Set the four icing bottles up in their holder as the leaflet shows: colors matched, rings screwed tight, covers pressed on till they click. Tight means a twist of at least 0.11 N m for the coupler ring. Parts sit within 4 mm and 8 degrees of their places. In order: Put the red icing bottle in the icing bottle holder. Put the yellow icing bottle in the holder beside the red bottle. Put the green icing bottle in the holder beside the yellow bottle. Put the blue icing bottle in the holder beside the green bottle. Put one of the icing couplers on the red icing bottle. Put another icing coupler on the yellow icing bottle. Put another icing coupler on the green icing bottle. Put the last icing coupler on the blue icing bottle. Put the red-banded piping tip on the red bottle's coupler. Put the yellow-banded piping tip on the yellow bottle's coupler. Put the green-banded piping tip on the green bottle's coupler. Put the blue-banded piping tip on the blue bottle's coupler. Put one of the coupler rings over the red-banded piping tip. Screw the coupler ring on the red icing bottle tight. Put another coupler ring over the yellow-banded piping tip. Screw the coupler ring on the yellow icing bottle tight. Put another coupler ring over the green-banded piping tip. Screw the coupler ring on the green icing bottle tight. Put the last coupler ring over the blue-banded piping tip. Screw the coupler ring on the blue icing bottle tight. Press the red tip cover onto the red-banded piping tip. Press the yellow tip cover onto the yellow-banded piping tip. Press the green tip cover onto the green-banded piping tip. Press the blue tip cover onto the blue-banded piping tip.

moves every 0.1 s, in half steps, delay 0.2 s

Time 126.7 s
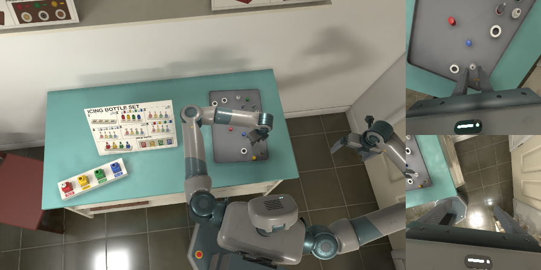C568 R674832362500600500596500472128e725792300 L584896400500600499581500559027e500834408

L496512498
L495526496
L495540496
L495542496
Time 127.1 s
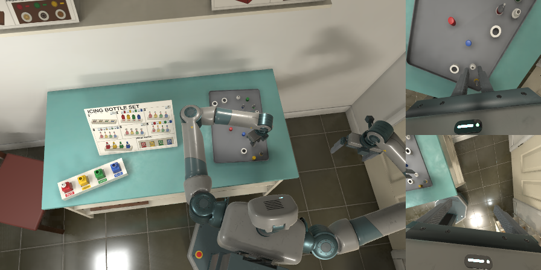C568 R674832362500600500596500472128e725792300 L584897400500600500581500559027e499834408

L496536498e498514497
L496526498e500510497
hold
hold
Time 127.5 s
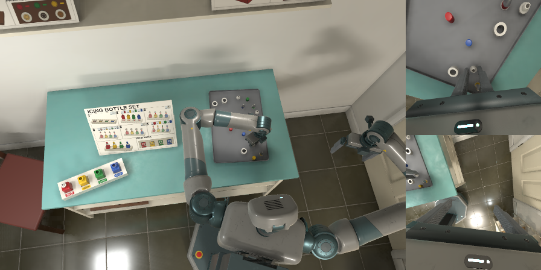C568 R674832362500600500596500472128e725791300 L583904400500600500581500559027e499838407

hold
L497500500500500500473
hold
hold
hold
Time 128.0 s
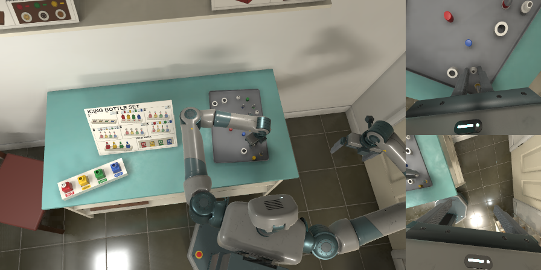C568 R674832362500600500596500472128e725791300 L583905400500600500581500559027e499839407

L499496498
L499482498
L493464498
L472446496
L445438493
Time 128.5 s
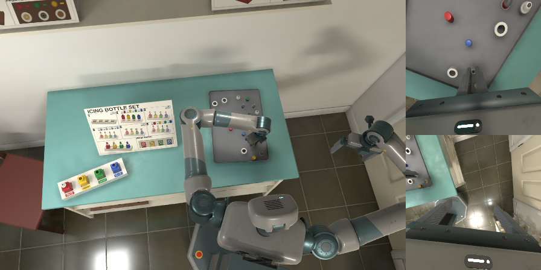C568 R674832362500600500596500472128e725791300 L583904400500600500581500559012e499838407

L411444491500498500500
L384456488
L368470486500496500500
L362480485498496501500
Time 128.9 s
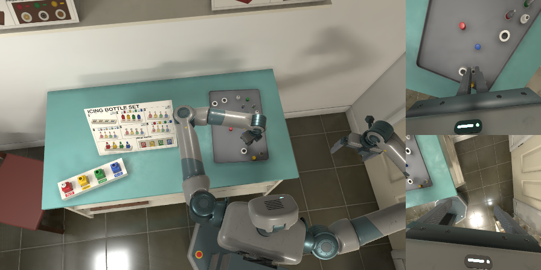C568 R674832362500600500596500472128e725791300 L571894399500600501580499560012e486832406

L360486482498494501500
L361486481498494501500
L361486481e365482428
L361486481498496501500e372478421
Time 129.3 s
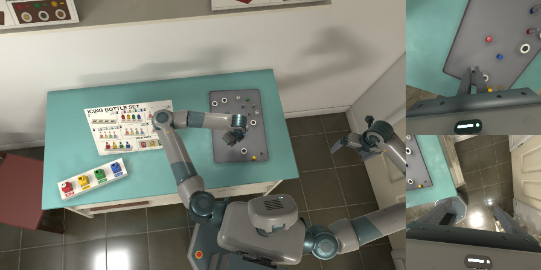C568 R674832362500600500596500472128e725791300 L551891397501600500579499562012e469831400

L363486480498494501500e372474411
L362486478
L363486477501494502500
L363486477
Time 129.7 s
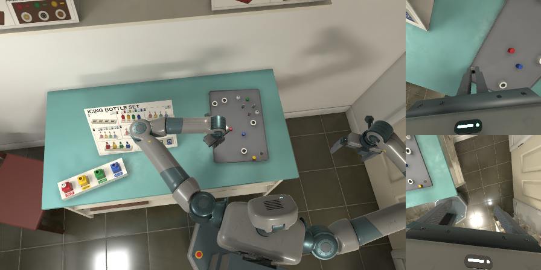C568 R674832362500600500596500472128e725792300 L527889394501600500577499564012e445827387

L364486474500494503500
L364486474498494501500
L364486474
L364486474500496500500
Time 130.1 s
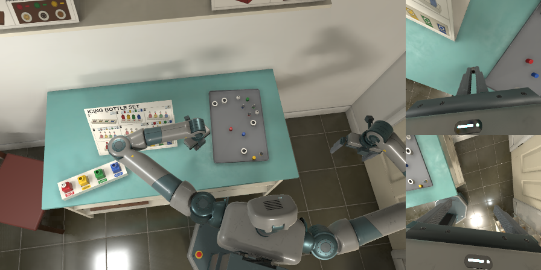C568 R674832362500600500596500472128e725792300 L504887390501600500575499566012e425823366

L364486471501494502500
L364486471
L366486470500494503500
L366484470e467482368
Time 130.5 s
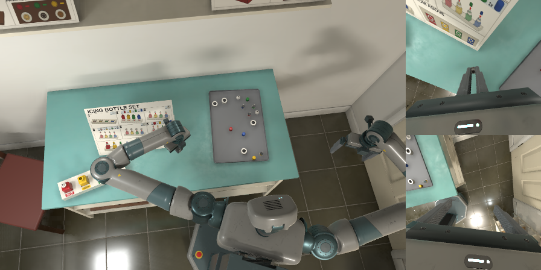C568 R674832362500600500596500472128e725792300 L481885386501600500573499568012e411819341

L366484467498494501500e479484374
L366486467e485486379
L365486466500494500500e493486386
L365486466501494502500
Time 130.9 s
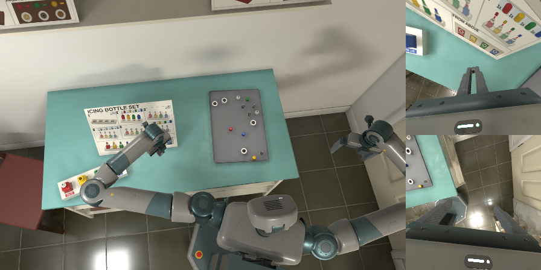C568 R674832362500600500596500472128e725791300 L458882381501600500571500570012e405815317

L367486464
L368486463500496503500
L367484462500496503500e507490425
L367484462500494503500e507498432
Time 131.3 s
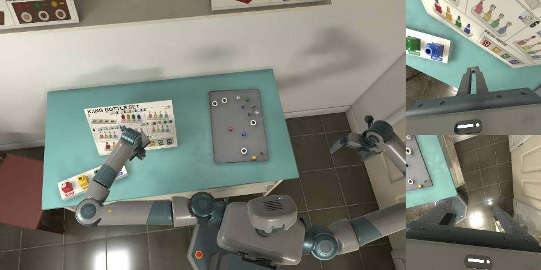C568 R674832362500600500596500472128e725791300 L435880376501600500569499572012e404812298

L367486459501494502500
L367486459501494502500
L369486458
L369484458500494503500e505498474
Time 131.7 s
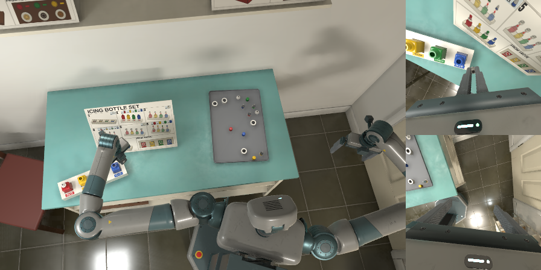C568 R674832362500600500596500472128e725792300 L412878369501600500567499574012e405811286

L369484458e505498479
L369486458500494503500e502504489
L371486456
L372486455500496503500
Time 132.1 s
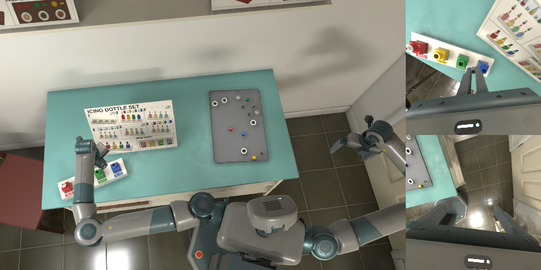C568 R674832362500600500596500472128e725792300 L390876363501600500565499576012e406811279

L381490456
L394496461500498503500
L423508473e496506515
L451514481e495512514
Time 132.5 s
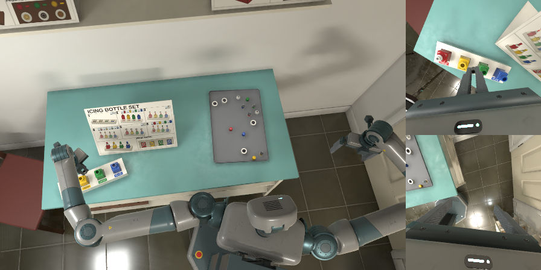C568 R674832362500600500596500472128e725791300 L368874355501600500563499577012e406810279

L477512492e498512507
Le500504503
hold
hold
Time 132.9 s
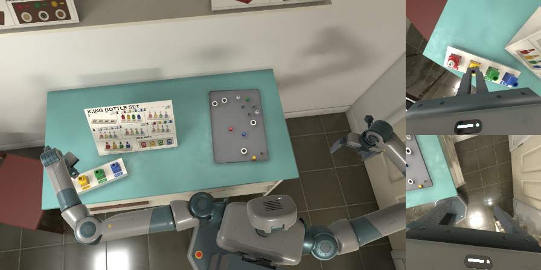C568 R673832362500600500596500472128e725791300 L360876352500600500563500578012e406811281

hold
hold
L511506492
L519514486
L521520485
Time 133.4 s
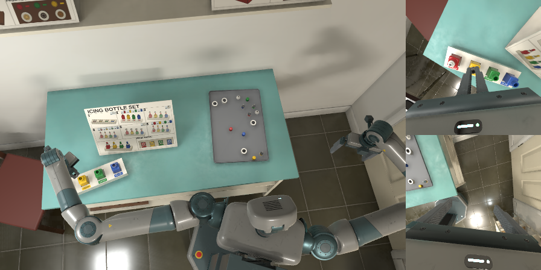C568 R674832362500600500596500472128e725792300 L360877352500600500563500578012e406811281

L518520487
L511520492
L506518495
L503516498
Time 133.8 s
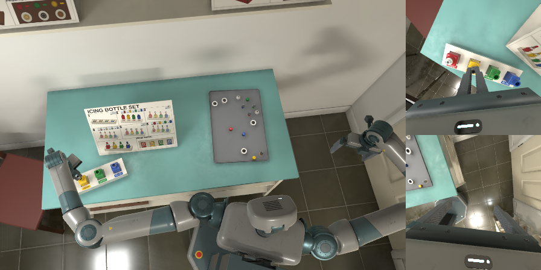C568 R674832362500600500596500472128e725792300 L363880350500600500563500578012e407812277

L500516497
hold
L500504497
hold
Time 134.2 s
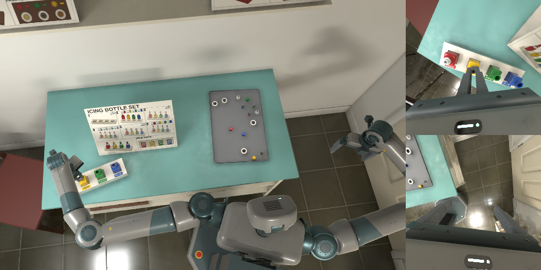C568 R674832362500600500596500472128e725792300 L363883350500600500563500578012e407813277

hold
L502500499500500500515
hold
hold
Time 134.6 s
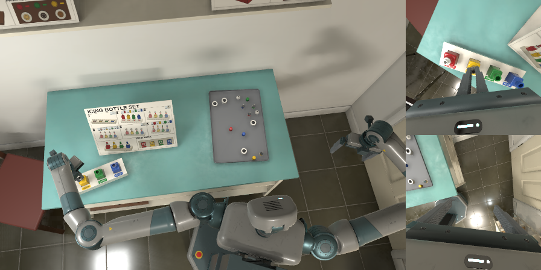C568 R674832362500600500596500472128e725792300 L363884350500600500563500578015e407813277

hold
L502488499
L500472497
L513456500
L535446504e503488490
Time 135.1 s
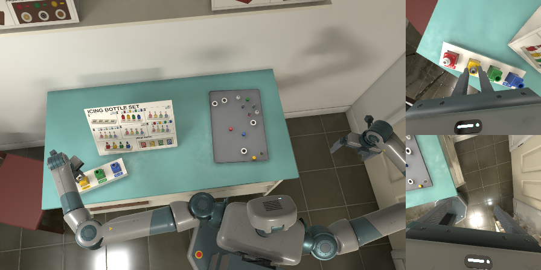C568 R674832362500600500596500472128e725792300 L363884350500600500563500578027e407813277

L571450512e506490481
L611466522500502500500e506494478
L641484530500504500500e506494481
L658498535499506498500e503496490
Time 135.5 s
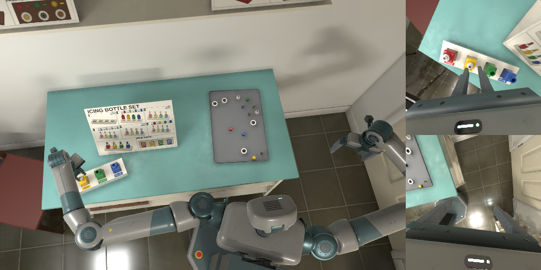C568 R674832362500600500596500472128e725791300 L370875352500600500563500578027e408810275

L663506539500506497500e499498506
L664512543500506497500e494502522
L662512547500506497500e489506543
L662512551500506497500e485508561
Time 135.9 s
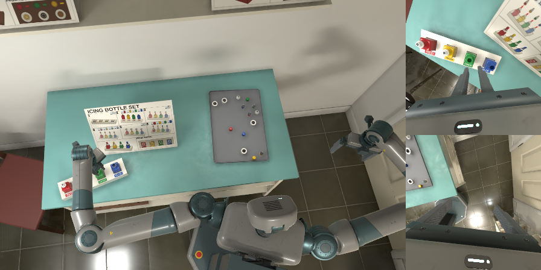C568 R674832362500600500596500472128e725792300 L393875357499600500565501576027e408810274

L662512554500506497500e484506579
L660514558500506497500e483508595
L658514559500506497500e486514615
L656514563500506497500
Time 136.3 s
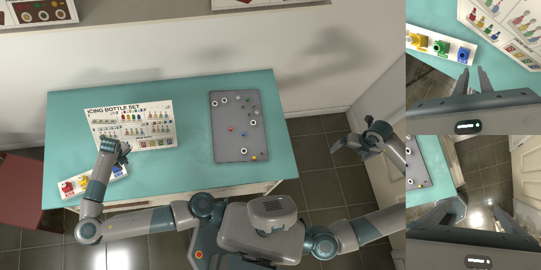C568 R674832362500600500596500472128e725791300 L420877366499600500568501574027e406810282

L656512566500506497500
L654512570500506497500
L652512574500506497500
L652512577500506497500
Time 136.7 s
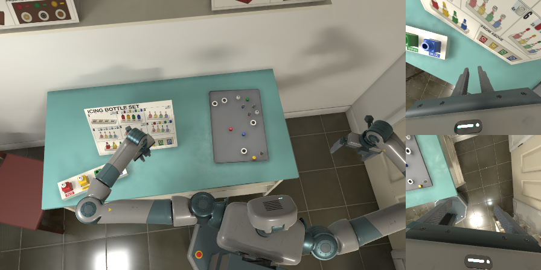C568 R674832362500600500596500472128e725791300 L449880378499600500570501571027e404813310

L649514581502506499500
L646512583502506499500
L643512586502506499500
L641512590502506499500e591532669
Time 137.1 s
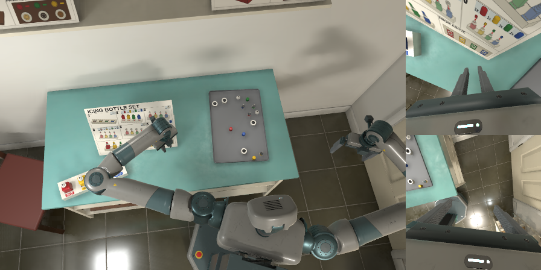C568 R674832362500600500596500472128e725791300 L471882390500600500572500569027e408817333

L639512594502508499500e601524659
L637512595
L634512597502506499500
L632512601502506499500
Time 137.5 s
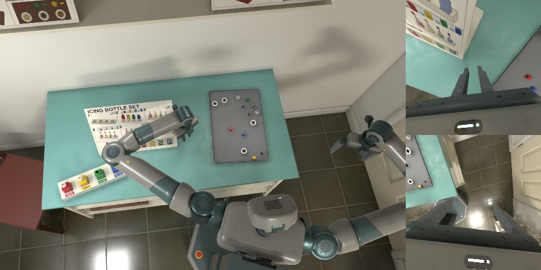C568 R674832362500600500596500472128e725791300 L498885408500600500575500566027e427824369

L629512606502508499500
L627512608
L624512610503506500500
L620512612503506500500e641504582
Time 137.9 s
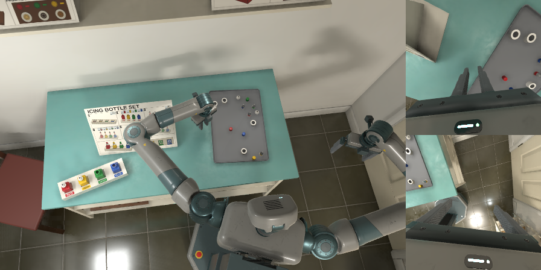C568 R674832362500600500596500472128e725791300 L518887423500600499577501563027e443826385

L618512616503506500500
L614512620503506498500
L610510622503506498500
L606512623504506499500
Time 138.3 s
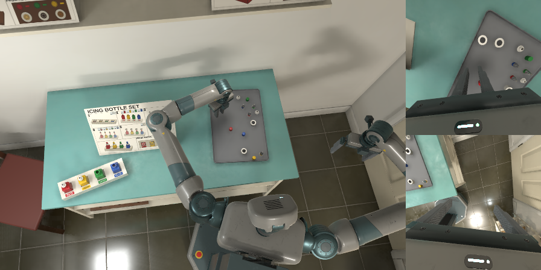C568 R674832362500600500596500472128e725791300 L539889442500600498579501561027e466828399

L597512615
L582516601
L560520578504502499500
L536522553
